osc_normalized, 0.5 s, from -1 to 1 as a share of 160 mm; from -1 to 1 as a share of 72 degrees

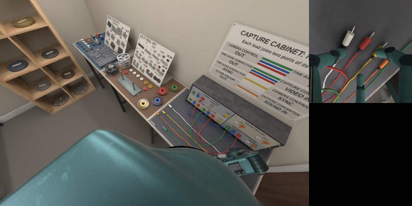R 403 -207 885, -20 1 -98, -98 6 20, 69, tips 0 -42 151, 37 22 151, -37 22 152. Base. Camera 81 50 1614, 40 37 -84, 68 -73 0

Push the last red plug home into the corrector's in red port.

[-0.010, -0.220, -0.002, 0.000, 0.000, 0.000, 0.05, 0.000, -0.011, 0.001, 0.000, 0.000, 0.000, 0.000, 0.000, 0.000, 0.000, 0.000, 0.000]
